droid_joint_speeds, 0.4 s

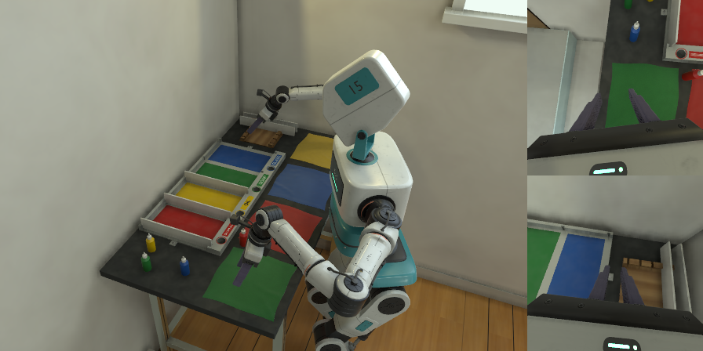R joints 66 107 -72 98 83 -51 22, 413 -669 924, 52 -25 -82, -42 -91 0, 26. L joints 100 63 -88 119 -95 84 -134, 474 254 959, 34 -6 -94, -18 -98 0, 64. Torso joints 306. Base. Camera 454 1217 2058, -4 -80 -60, -100 5 1

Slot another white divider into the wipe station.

[0.05, 0.07, -0.14, -0.57, 0.56, 0.09, -0.85, 0.79, 0.00, 0.00, 0.00, 0.00, 0.00, 0.00, 0.00, 0.50, 0.000, 0.000, 0.000, 0.000]
